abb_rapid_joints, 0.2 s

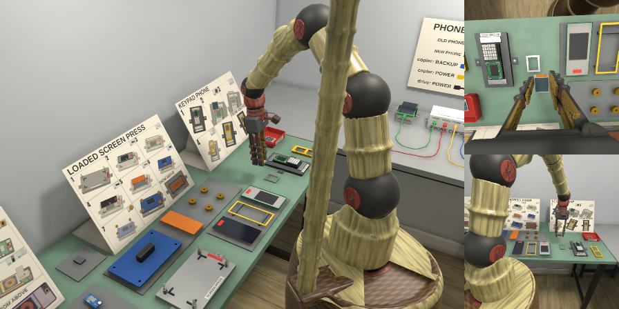R joints -6 20 29 87 -6 51 -30, 587 39 950, -12 -9 -99, -64 77 1, 35. Torso joints 244. Base. Camera -558 570 1749, 80 -29 -53, -34 -94 0
MoveAbsJ [-6.0,20.4,28.8,87.4,-5.5,50.8,-29.7], vmax, fine, tool0;
g_MoveTo 34.8;
Set_torso [244.4];
Set_base [0.0,0.0,0.0];

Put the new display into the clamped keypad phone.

MoveAbsJ [-1.0,23.7,27.6,83.7,-6.3,52.1,-34.3], vmax, fine, tool0;
g_MoveTo 26.7;
Set_base [0.0,-0.1,0.0];
